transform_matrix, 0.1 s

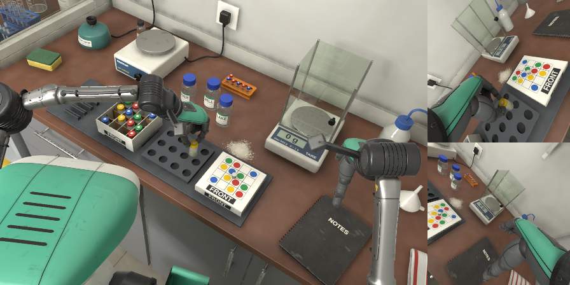R 434 -433 1138, 0 -1 -100, 100 0 0, 96, tips 15 -12 123, 21 106 124, 4 106 125, -13 107 122, -28 104 102. L 529 -86 1003, 0 0 -100, -75 66 0, 6, tips 15 -32 125, 16 -63 126, 7 -44 70, -10 -40 62, -21 -40 56. Base. Camera -67 -270 1724, 64 14 -76, 30 -95 8
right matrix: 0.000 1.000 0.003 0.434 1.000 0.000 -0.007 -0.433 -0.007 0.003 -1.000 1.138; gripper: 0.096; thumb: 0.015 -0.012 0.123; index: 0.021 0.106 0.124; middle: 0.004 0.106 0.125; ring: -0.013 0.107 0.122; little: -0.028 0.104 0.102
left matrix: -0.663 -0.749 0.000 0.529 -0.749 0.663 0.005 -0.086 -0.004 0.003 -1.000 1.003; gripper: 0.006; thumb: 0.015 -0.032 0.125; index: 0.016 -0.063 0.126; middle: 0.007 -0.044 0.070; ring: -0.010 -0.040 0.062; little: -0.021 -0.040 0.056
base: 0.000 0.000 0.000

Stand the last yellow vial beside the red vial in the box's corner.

right matrix: 0.000 1.000 0.003 0.434 1.000 0.000 -0.008 -0.433 -0.008 0.003 -1.000 1.138
left matrix: -0.738 -0.675 -0.018 0.533 -0.675 0.738 -0.001 -0.043 0.014 0.011 -1.000 1.021; gripper: 0.000; thumb: 0.015 -0.037 0.123; index: 0.016 -0.057 0.125; middle: 0.007 -0.044 0.067; ring: -0.010 -0.041 0.060; little: -0.021 -0.041 0.055
